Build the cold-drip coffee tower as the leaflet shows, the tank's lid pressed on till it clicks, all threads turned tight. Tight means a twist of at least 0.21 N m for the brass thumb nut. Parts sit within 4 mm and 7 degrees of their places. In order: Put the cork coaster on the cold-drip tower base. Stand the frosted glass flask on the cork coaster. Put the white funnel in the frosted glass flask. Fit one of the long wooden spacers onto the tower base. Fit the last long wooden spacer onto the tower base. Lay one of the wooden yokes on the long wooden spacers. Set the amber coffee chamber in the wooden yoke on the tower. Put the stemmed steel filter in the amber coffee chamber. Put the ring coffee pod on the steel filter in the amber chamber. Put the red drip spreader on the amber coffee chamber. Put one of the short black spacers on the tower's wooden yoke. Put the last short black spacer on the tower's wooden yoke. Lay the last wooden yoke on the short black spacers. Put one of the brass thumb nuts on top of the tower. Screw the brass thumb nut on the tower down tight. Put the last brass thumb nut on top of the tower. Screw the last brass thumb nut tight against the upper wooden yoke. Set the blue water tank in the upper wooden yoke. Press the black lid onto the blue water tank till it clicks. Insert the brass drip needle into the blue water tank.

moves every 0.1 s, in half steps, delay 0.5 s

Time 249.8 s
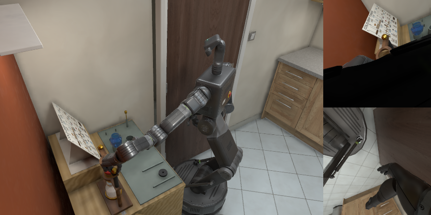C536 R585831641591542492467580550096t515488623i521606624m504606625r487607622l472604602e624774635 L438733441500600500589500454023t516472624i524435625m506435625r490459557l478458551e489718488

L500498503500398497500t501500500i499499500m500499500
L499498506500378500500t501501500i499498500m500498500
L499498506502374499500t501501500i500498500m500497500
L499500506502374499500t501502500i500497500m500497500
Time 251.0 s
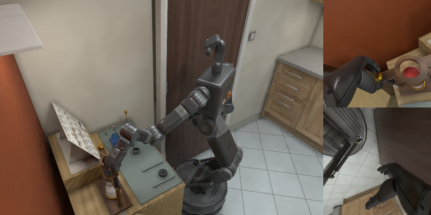C536 R585831641591542492467580550096t515488623i521606624m504606625r487607622l472604602e625774635 L438733441500600501564500577032t516477625i523431625m507430625r490459556l478458551e484735508

L501496504499576498500t503486496i499505498m499504498r500500497l500499498
L502498503498616501500t503485496i499506498m499506497l501500497
L501496502498624501500t501485496i499507498r500500497l501499497
L501496502498624501500t500485496i499508498m500507498r500500497l501499498
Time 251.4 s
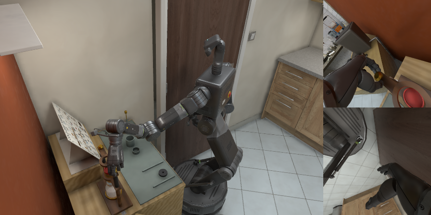C536 R585831641591542492467580550096t515488623i521606624m504606625r487607622l472604602e625774635 L438733441499600501486499599026t515474625i523434626m507433626r490460564l479461558e478730513

L498496501497624500500l500500498
L498496501498624501500r500500497l500500498
L498496501500626500500
L500496503500626500500t499486496i499505499m501504498r500499497l500499498
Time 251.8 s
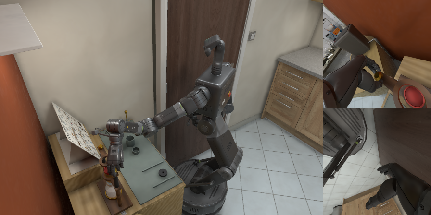C536 R585831641591542492467580550096t515488623i521606624m504606625r487607622l472604602e625775635 L438733442500600501511499599023t516472624i523434625m506434625r490460563l479461557e477730518

L500496503500618500500t499487496m501503498l500499498
L500496503501594502500t498488497i499504499r500499498l500499498
L500496503501574502500t498489497r500499498
L500496503500562500500l500499499e528464443
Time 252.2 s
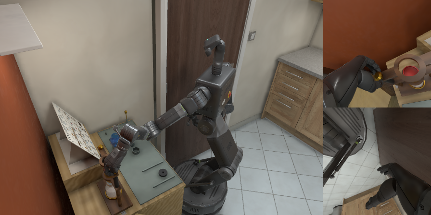C536 R585831641591542492467580550096t515488623i521606624m504606625r487607622l472604602e625775635 L438733442500600500581500559022t516472624i523436625m506435625r490460560l479460555e480731511

L500496503500540500500t499492498i500503499m500502499e538486446
L500496503502478499500t500498500i500501500m500501500r500500501l500500501
L498496504502418499500t500501500i500499500m500499500l500501501
L498498504500382500500t500502500i499499500m500499500
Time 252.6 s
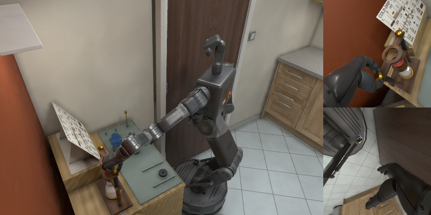C536 R585831641591542492467580550096t515488623i521606624m504606625r487607622l472604602e625775635 L438733441500600500599500487023t516472624i523435625m507435625r490459558l478459552e484723497

L499498506500374500500t500501500i499498500m500498500
L499500506502372499500t501501500i500497500m500497500
L499498506502374499500m500498500
L500500503500374497500
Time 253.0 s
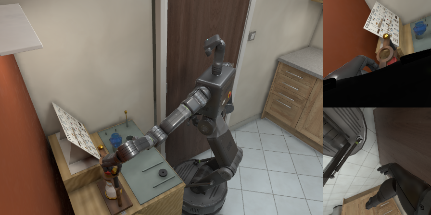C536 R585831641591542492467580550096t515488623i521606624m504606625r487607622l472604602e624774635 L438733441500600500594500465024t516473624i524434625m507434625r490458556l478458551e489721490

L500500503499374498500t500501500r500501502l501501502
L500500503499374498500t499500500r500503503l501502503
L498498504499374498500t499494500i500504500m500503501r500501508l501501507
L500498503500374497500i500505500m500504501e460440516
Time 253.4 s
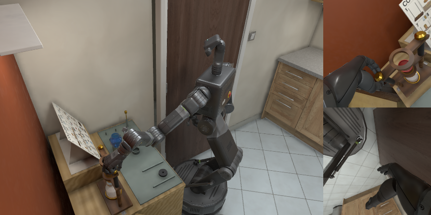C536 R585831641591542492467580550096t515488623i521606624m504606625r487607622l472604602e624774635 L438733441499600500590501543029t516476625i523432626m507432625r490458557l478459552e485733503

L500496503499402498500i500505500m500504500l500500504e457432526
L500496503499486498500t501494498i500502499m500502498l500500501
L498496504499568498500t502487496i499504498m499504497r500500497l500500498
L502498503499614498500t502487496m499505497l501500497
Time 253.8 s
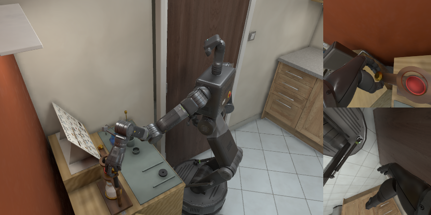C536 R585831641591542492467580550096t515488623i521606624m504606625r487607622l472604602e625774635 L438733441499600501529500596031t516476625i523431626m507431625r490460559l479460554e482735512

L501496502498624501500t502486496i499505498m500506498
L500496500498626501500t501483495i499508498m500508498r500500497l501499497
L500496500498624501500t501482495i499509498
L498496501498626501500m500507497r500500497l500500498
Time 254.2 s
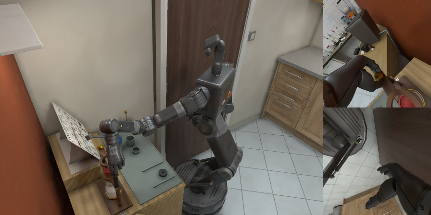C536 R585831641591542492467580550096t515488623i521606624m504606625r487607622l472604602e625774635 L438733441499600501473499596025t514473625i524434626m507433626r490460566l479461560e475725516

L498496501498626501500t500483494i499507498m500506497r500500497l500500498
L498496501500626500500t500484495i499506498m500505498l500500498
L498496501500618500500
L500494503501596502500t499484496i500505499r499499498l500499498
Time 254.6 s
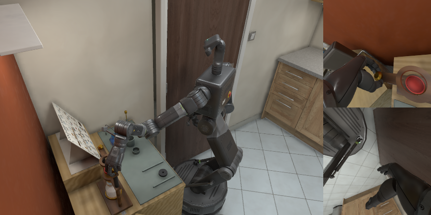C536 R585831641591542492467580550096t515488623i521606624m504606625r487607622l472604602e625774635 L438733442500600501548499587023t516472624i523434625m506434625r490460562l479461556e479732516

L500494503501574502500t498484495
L500496503501562502500e525464445
L498496504500548500500t498488497i499505499m500503499e537480444
L498496504502490499500t499496499i499501499m500501499
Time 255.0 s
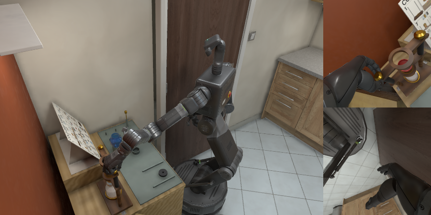C536 R585831641590542492467580550096t515488623i521606624m504606625r487607622l472604602e625774635 L438733442501600500597500523022t517472624i523435625m506435624r491460559l479460553e482727504

L498496504502426499500t500501500i500499500m500499500
L498496504502386499500t500501500i500499500m500499500
L499498506502374499500t501501500i500498500m500498500
L500500507502374499500t501501500i500498500m500497500
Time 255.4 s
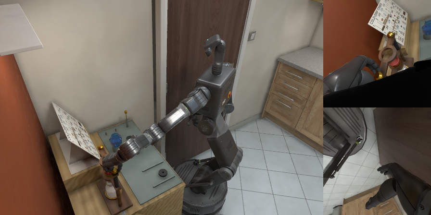C536 R585831641591542492467580550096t515488623i521606624m504606625r487607622l472604602e624774635 L438733441499600500594500467022t517472624i524435625m506435625r490459557l478459552e486720493

L499500506499374498500m500498500
L500498503500374497500
L500498503499372498500m500499500r500500503l500501502
L500498503500372500500t499501500i500499500r500501504l500502505
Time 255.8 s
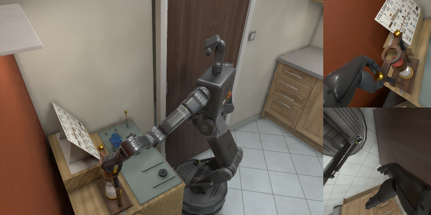C536 R585831641591542492467580550096t515488623i521606624m504606625r487607622l472604602e624774635 L438733441499600500600501498027t516475625i524433625m506434624r490459557l478459552e487727496

L498498504499372498500t498496500i500502500m501501501r500501509l501502508e477474516
L500498503499372498500t498494500i500504500m500503501r500500507e468450513
L501498502499388498500m500504501e456430524
L500496503499468498500t500497499i499500500m500500499
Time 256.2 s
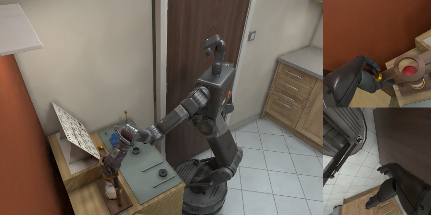C536 R585831641591542492467580550096t515488623i521606624m504606625r487607622l472604602e625774635 L438733442500600501569500572029t517476625i524431625m506432625r490459557l478459552e484735508

L498496504499554498500t502490497i499502499m500502498r500500498l500499498
L500498503499608498500t503485495i499506498m500506497r500500497l501500497
L501496502498622501500t502483495i499507498m500508497r500500497l501500497
L501496502498624501500t501482495i499507498m500509497r500500497l501500497
